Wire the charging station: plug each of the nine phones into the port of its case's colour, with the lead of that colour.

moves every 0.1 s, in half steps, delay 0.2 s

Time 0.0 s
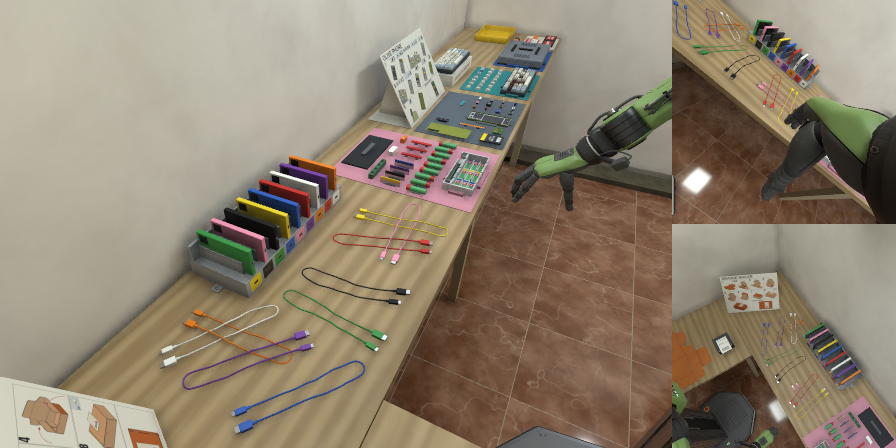C539 R616650455500600500407500537096t515488623i521606624m504606625r487607622e695556455

hold
Rm500498500
Ri498500500m500481499r500489501
Ri496500500m500456485r500458494
Ri495500500m502445462r502437467
Rm502459456r503450448
Ri498500500m502483469r502478458
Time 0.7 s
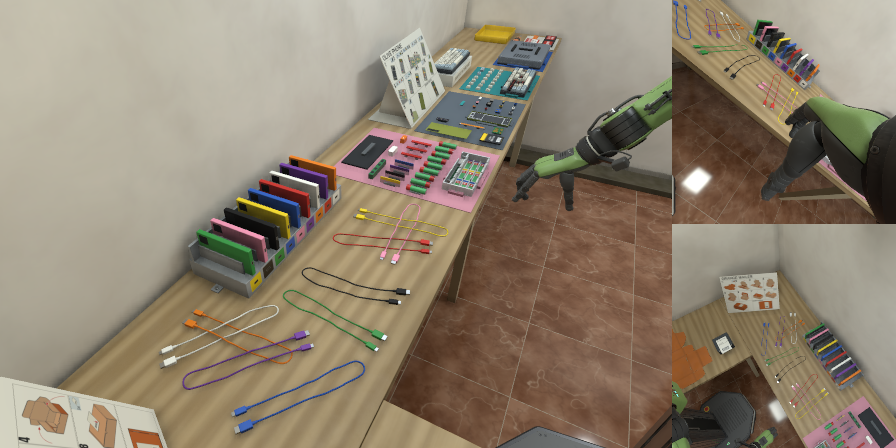C539 R615650455500600500407500537080t515488623i517606624m504561609r488562613e695556455

Rr501496479
Rm500499494r500499493
Rt500501500i500499500m500500496r500500495
R496492502502494499500t500509501i500491501
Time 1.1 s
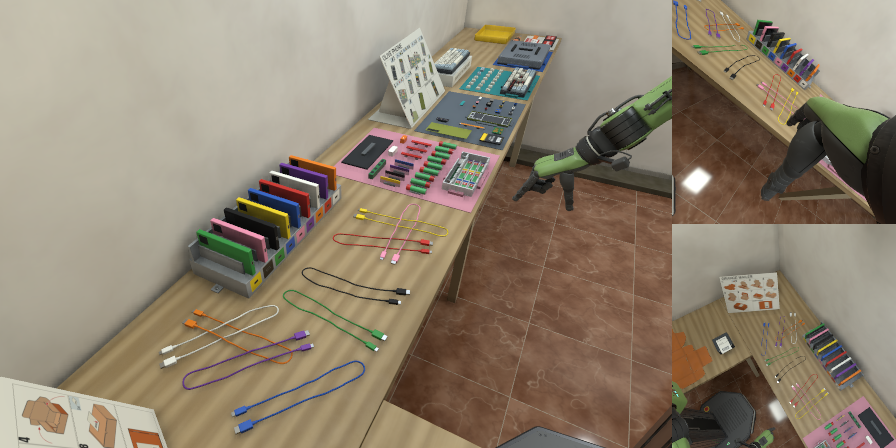C539 R615650455500600500407500537072t515488623i515605624m506544577r490539570e695556455

R488482503505484496500t500513501i500489501r500501498
R478472506506472495500t500514499i500485495
R468464506507464492500t500512493i500486489
R463472506497462499500t500513486i500486483
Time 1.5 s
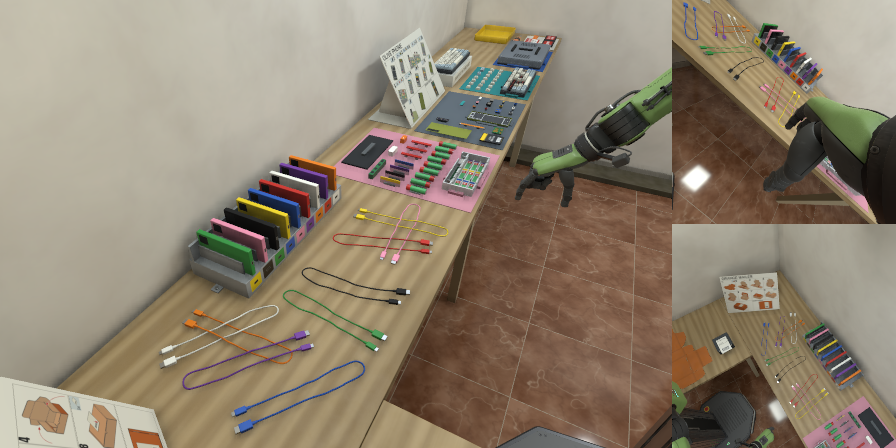C539 R613646456503600504403502523048t515503623i516588622m506544575r490540566e690550461

R468488502481464511500t501511485i501489488
R483494501468468517500t501512489i501490494
R495486503465468519500t501512495i501490499
R496470506464466517500i501495500
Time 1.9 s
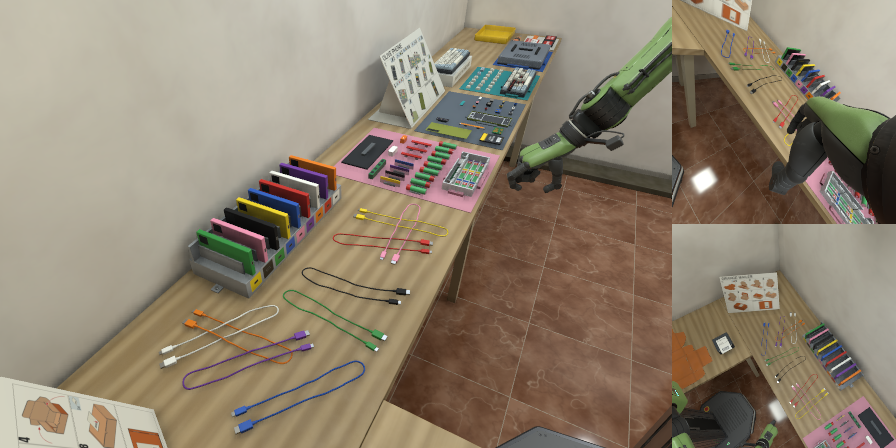C539 R607643456496599490400496498025t516518608i516573608m506544575r490540566e679541468

R486450509465462516500t500502499i500495500
R467428511474456510500i500497500
R450408512484450503500t500499500
R440398514493448494500t500503500
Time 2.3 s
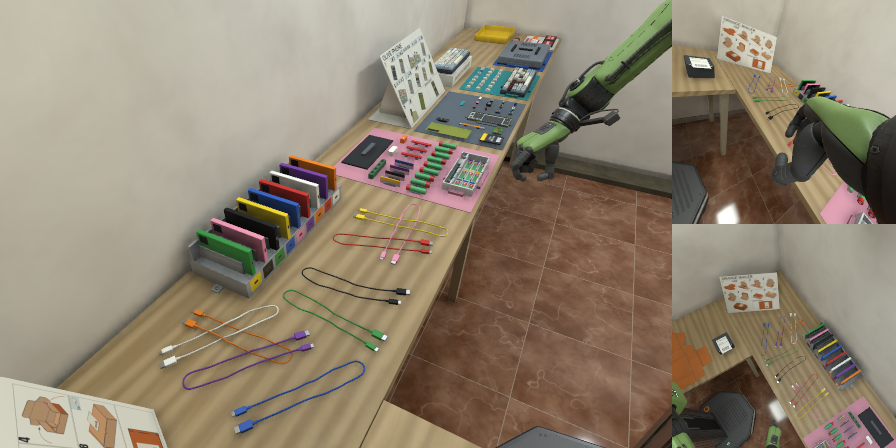C539 R604634457493595469404485476017t517523606i517567608m506544575r490540566e672535471

R440400512499448489500t501504500
R445412510504452485500t500502499i500497499m500500499
R455426508506458484500t500504498i501494497m500500497r500500497
R466440507506466484500t500501500i500501500m501500500r501500500
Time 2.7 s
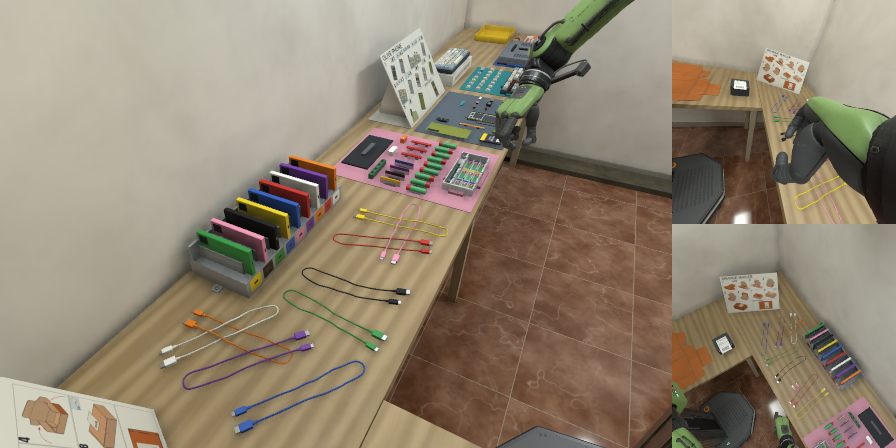C539 R592614460511594468418490444013t517526606i517566608m506544574r490540566e647516474

R474454505505476487500i500502501m500500501r500500501
R484472503503486492500
R492488502503494497500
R500498500
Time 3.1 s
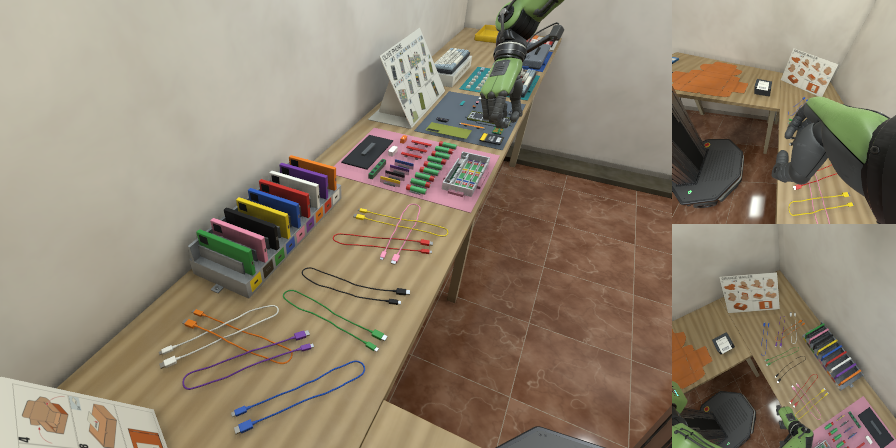C539 R587604462525594475430500429012t517527606i518566608m506543574r490540566e632507471

R502500499500500500500
hold
B502500505
B506500517
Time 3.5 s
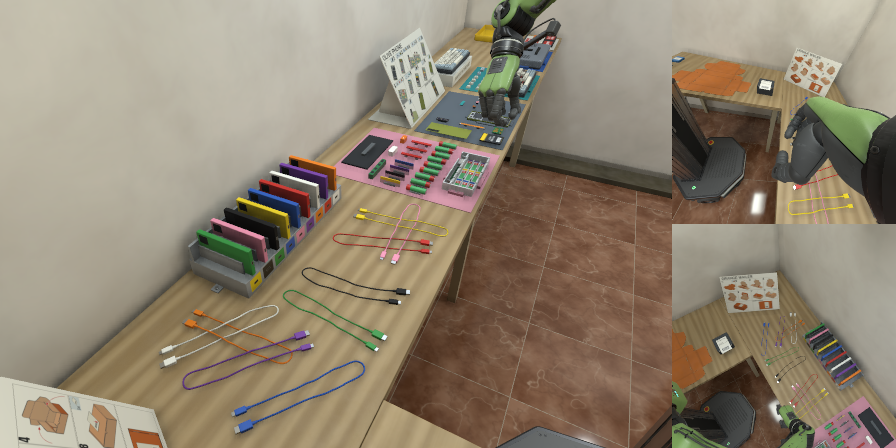C539 R587604462526593475430500428012t517527606i518566608m506543574r490540566e631506470

B511500534
B516501550
R491502499 B520501562
R492500496 B523501570
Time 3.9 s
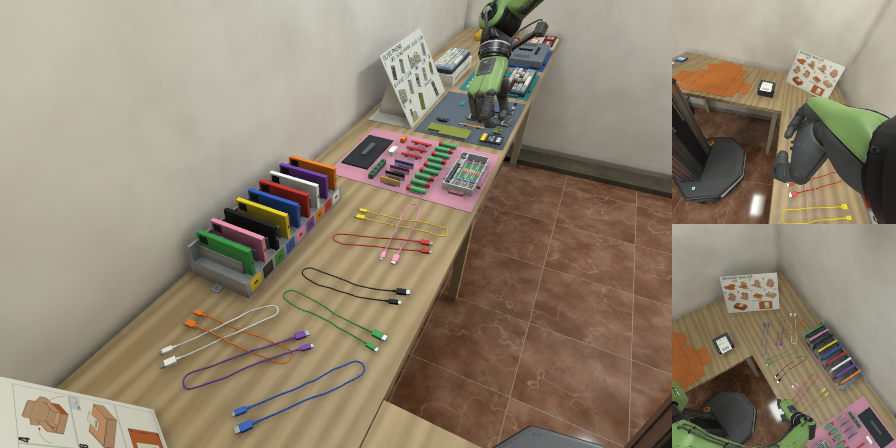C539 R571604456528594478438500422012t517527606i518566608m506543574r490540566e617506470

B524502573
B524502572
B521501565
B518501554
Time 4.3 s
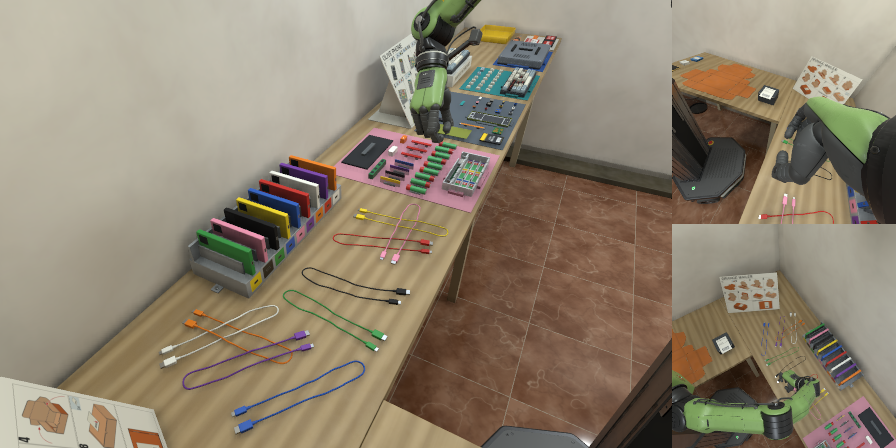C539 R542604442532593484453500411012t517527606i518566608m506543574r490540566e582506464

B513501541
B509500525
R504500502
R506500504
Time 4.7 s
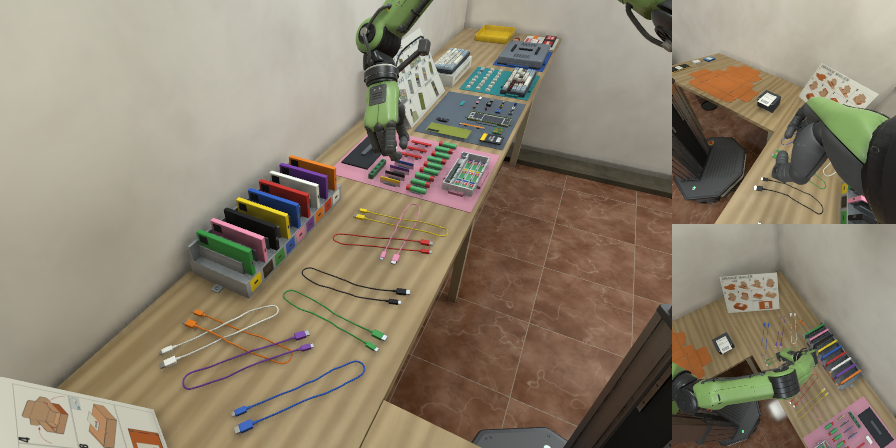C539 R525604430534593488465501406012t517527606i518566608m506543574r490540566e562506456

hold
hold
hold
hold
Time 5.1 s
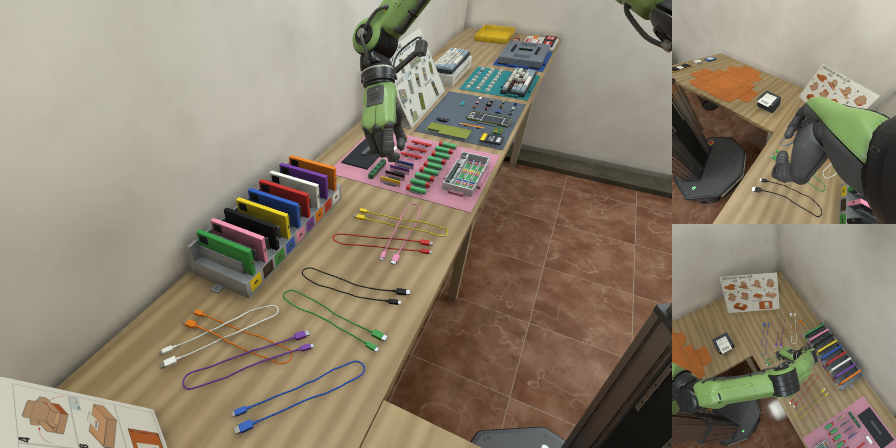C539 R526604431533593488465500406012t517527606i518566608m506543574r490540566e562506456

hold
R502504500
R502512500e500514500
R500522500e500524500
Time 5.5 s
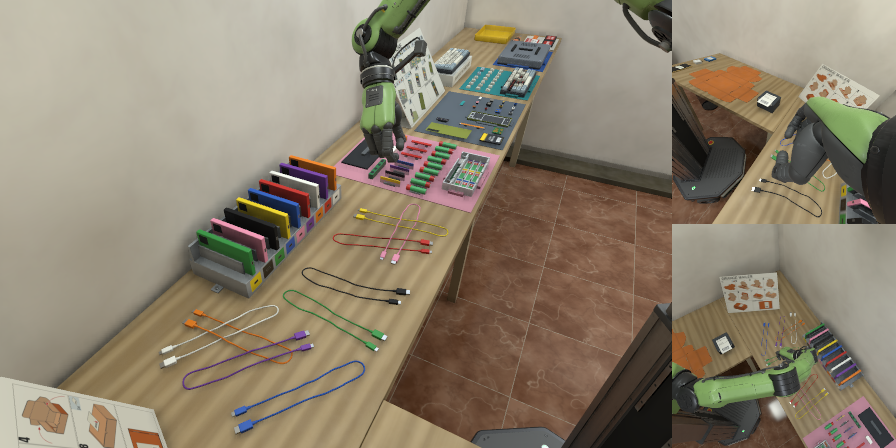C539 R525604431533594488465500406012t517527606i518566608m506543574r490540566e562507456

R498530500e500532500
R498534500e500536500
R500542498e500540500
R500548498e500546500
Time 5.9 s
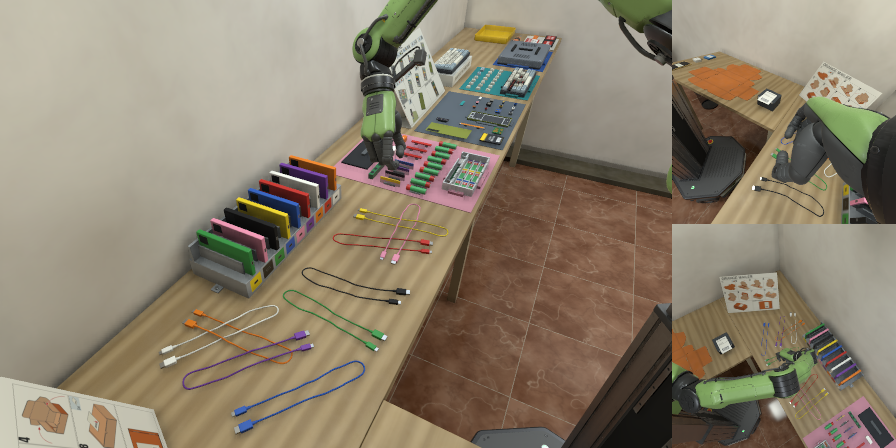C539 R525610431533593488465500406012t517527606i518566608m506543574r490540566e562513456

R500556500e498548500
R498554500e498548500
R498552498e500548500
R498550498e500546500
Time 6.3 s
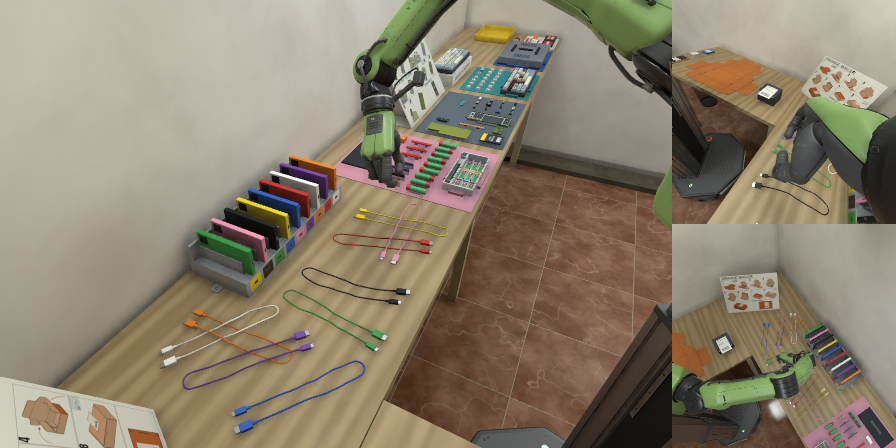C539 R526621431533594488465501406012t517527606i518566608m506543574r490540566e562523456

R498550500e500548500
R498548500e500546500
R498548500e500546500
R498548498e500546500
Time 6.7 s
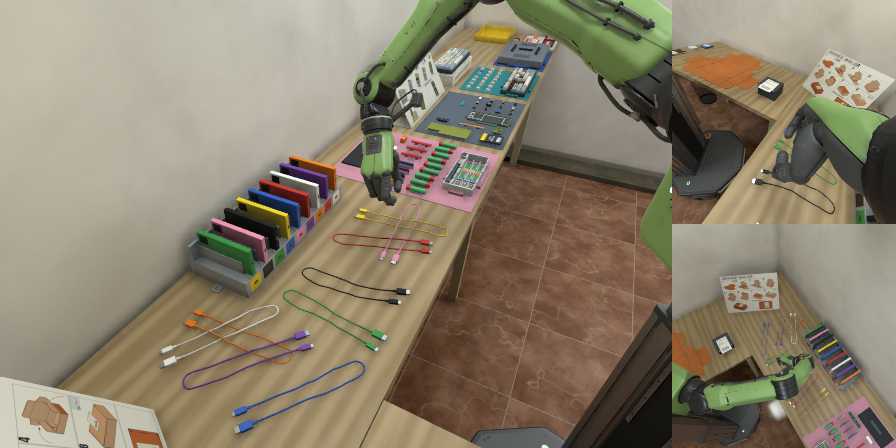C539 R526631431533594489465501406012t517527606i518566608m506543574r490540566e562533456

R498548498e500546500
R498548498e500546500
R498548500e500546500
R498550500e500548500
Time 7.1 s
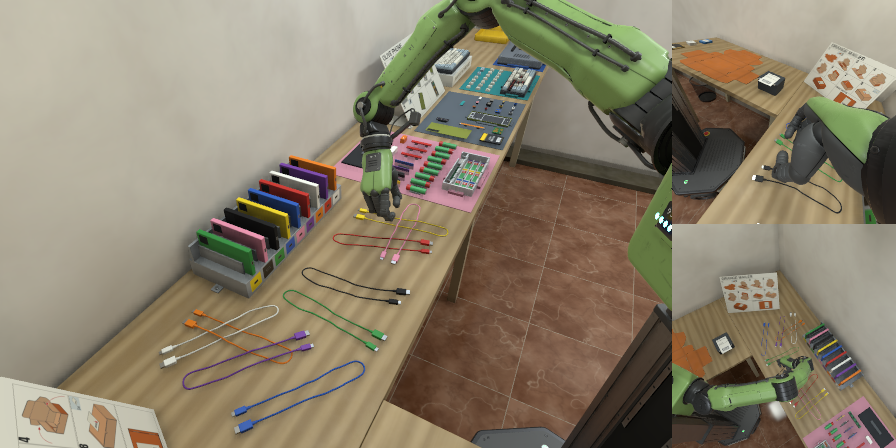C539 R526641431533594488465501406012t517527606i518566608m506543574r490540566e562543456

R498550500e500548500
R498550498e500546500
R498550498e500546500
R498550498e500546500
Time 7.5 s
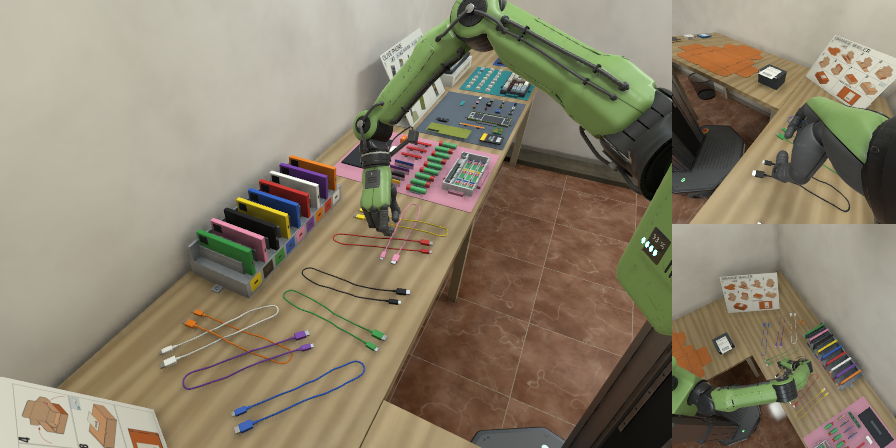C539 R526651431533594489465501406012t517527606i518566608m506543574r490540566e562553456

R498548500e500546500
R498548500e500546500
R498546500e500546500
R498548498e500546500
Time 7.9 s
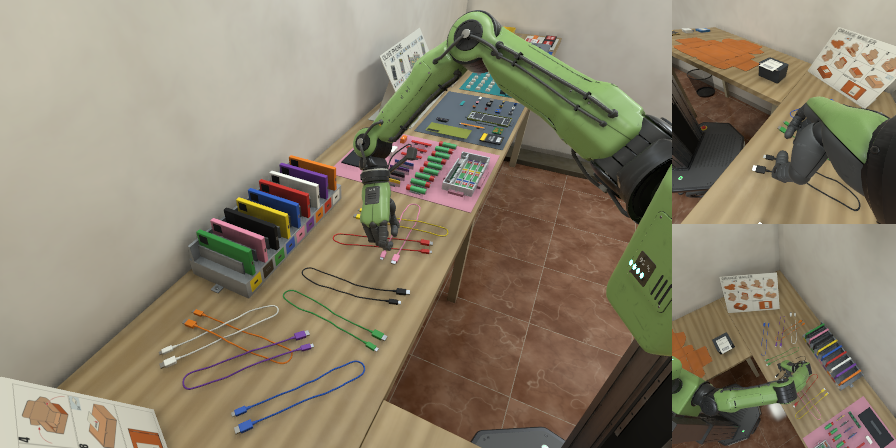C539 R526661431533594489465501406012t517527606i518566608m506543574r490540566e562563456

R498550498e500546500
R498550500e500548500
R498548500e500546500
R498548500e500546500
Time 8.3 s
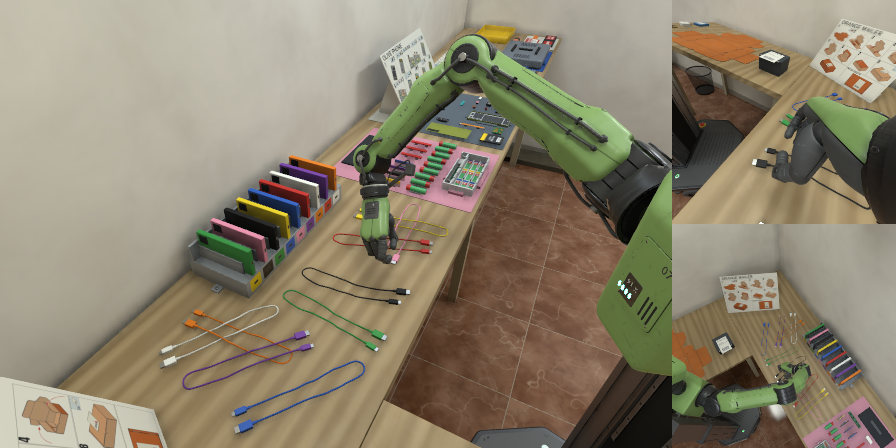C539 R526671431533594489465501406012t517527606i518566608m506543574r490540566e562573456

R498548498e500546500
R498548498e500546500
R498546498e500546500
R498542500e500546500
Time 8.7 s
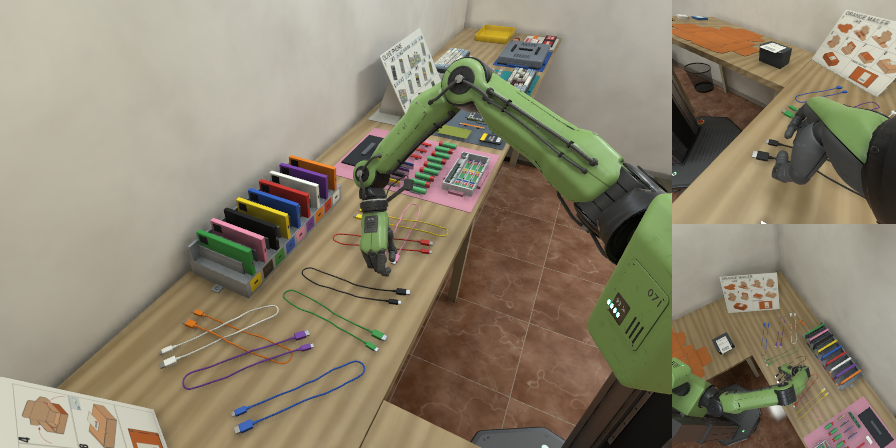C539 R526681431533594489465501406012t517527606i518566608m506543574r490540566e562583456

R498536500e502542500
R500528500e502532500
R500520500e500520500
R500510500e500510500
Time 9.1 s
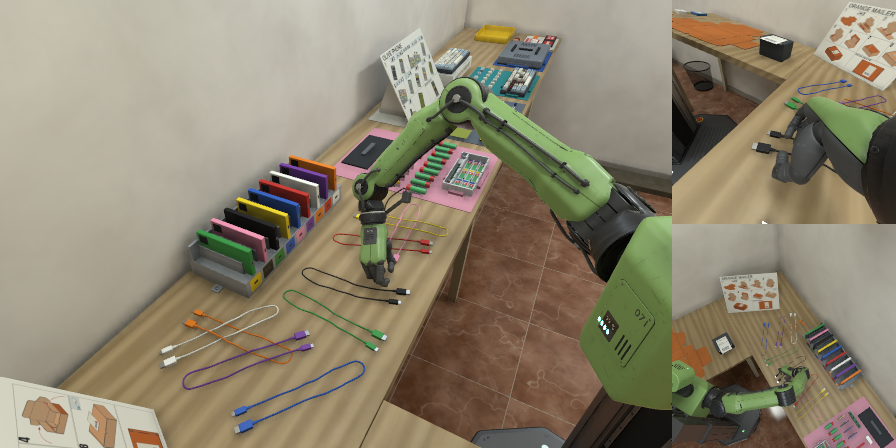C539 R525689431533593488465500406012t517527606i518566608m506543574r490540566e562591456

hold
hold
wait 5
R500504496502494504500
R498508492502488508500
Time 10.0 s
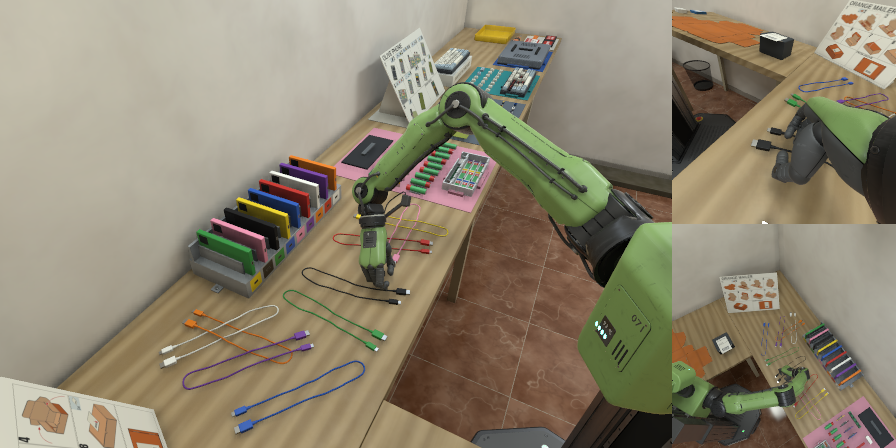C539 R525690431533593488465500406012t517527606i518566608m506543574r490540566e562592456

R496510490504482512500
R496510492504482512500
R496508492504484510500
R496506494502486508500
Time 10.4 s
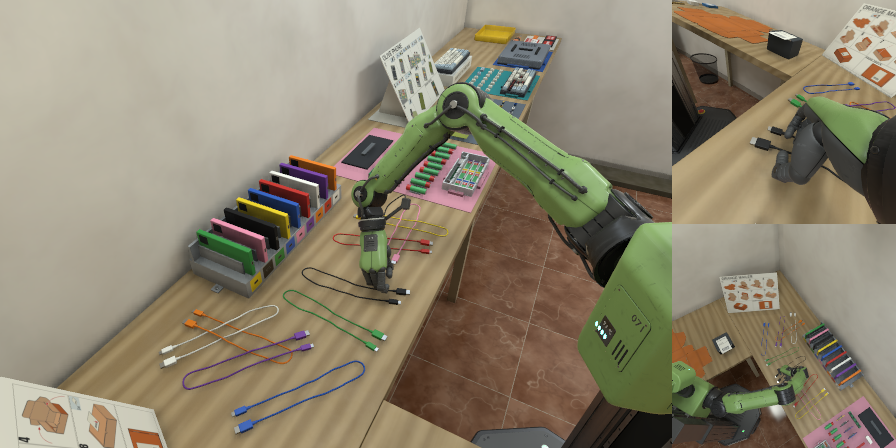C539 R524692429528596494475501403012t517527606i518566608m506543574r490540566e560591454

R498504496502492506500
hold
hold
hold
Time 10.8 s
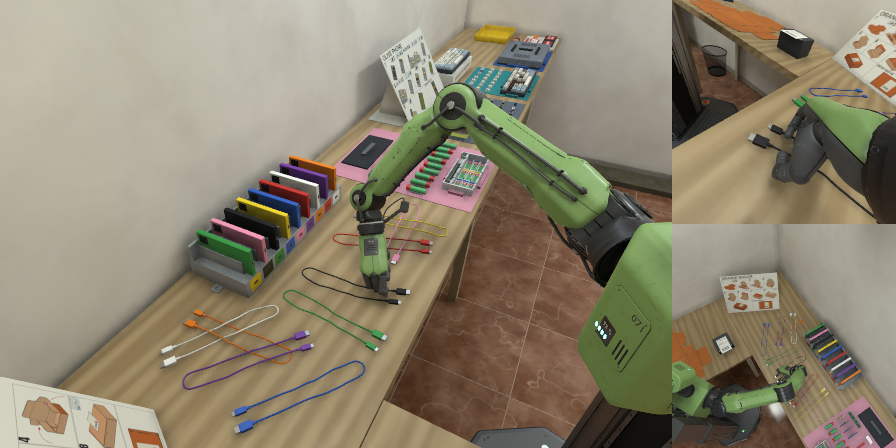C539 R524693429524597497481501402012t517527606i518566608m506543574r490540566e559591453

hold
R500504500500500502500
R500506500
R500506500500500502500
R500506500500502502500
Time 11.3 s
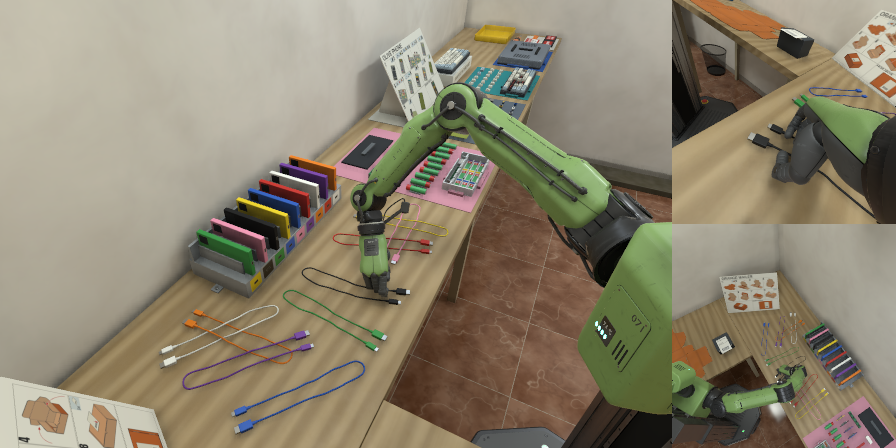C539 R524693429523597497481501402012t517527606i518566608m506543574r490540566e559591454

R500506498500502502500
R500506498502502504500
R500506500
R500506500
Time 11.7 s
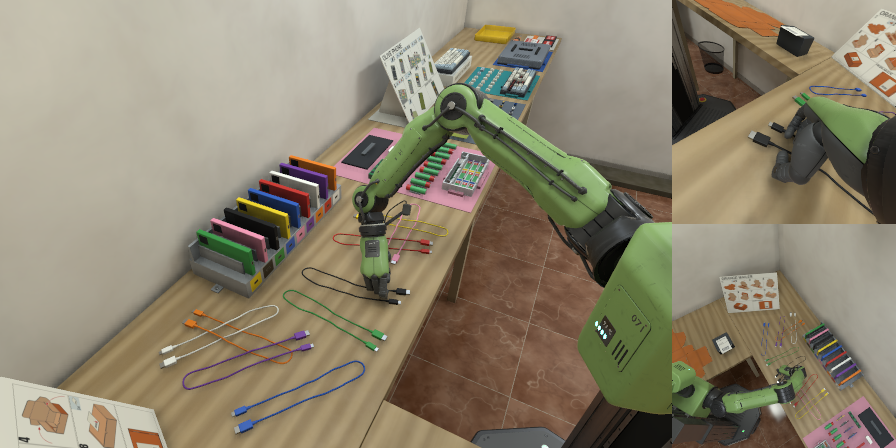C539 R524694429521598497480501402012t517527606i518566608m506543574r490540566e559591454

R500506500500500502500
R500506500500502504500
R500506500500502504500
R500506500
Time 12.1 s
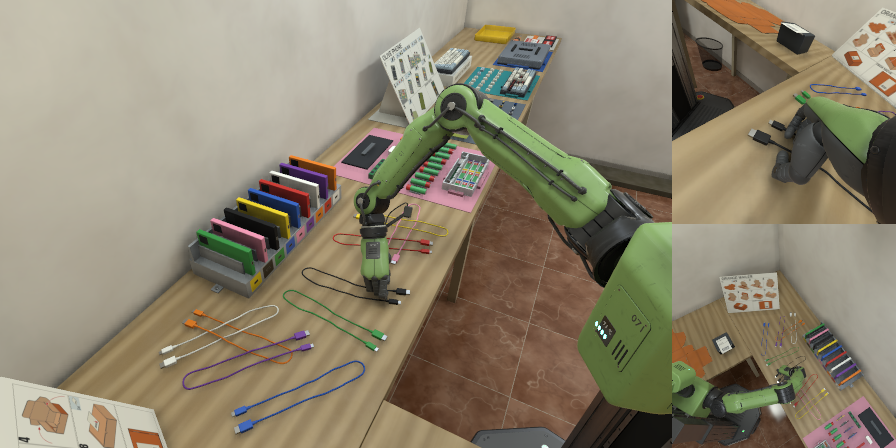C539 R524696429519598497479502402012t517527606i518566608m506543574r490540566e560592455

R500506500502502502500
R500506498500502504500
R500506498500502504500
R500506500
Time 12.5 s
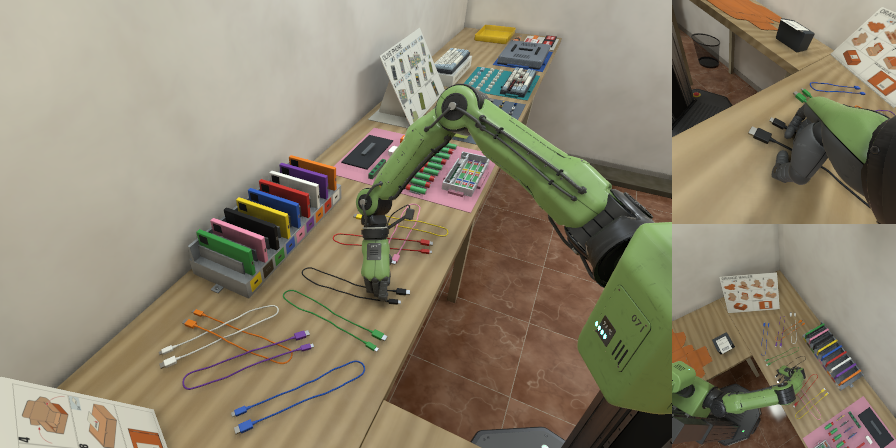C539 R523697429517599498478502403012t517527606i518566608m506543574r490540566e561592455

R500508500502502502500i499501500
R500500500500500500500
hold
hold
